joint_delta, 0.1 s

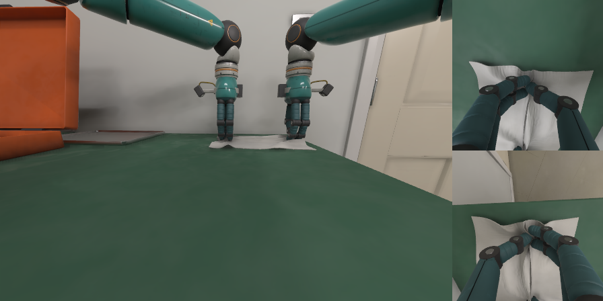R joints 114 36 -74 58 93 -94 -142, 626 -76 919, 0 -1 -100, -99 -14 0, 0, tips 0 -2 143, 12 9 146, -12 12 144. L joints 122 45 -92 71 -73 84 57, 601 103 919, -1 1 -100, 99 14 -1, 0, tips 0 6 143, 12 -4 144, -12 -6 145. Torso joints 404. Base. Head 12 14. Camera 190 19 982, 95 19 -25, 20 -98 0

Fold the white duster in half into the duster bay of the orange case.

R507499503493501492497500t500519488i500480490m500488495 L507503503501504508501500t500480488i500515493m500516492 B500500500
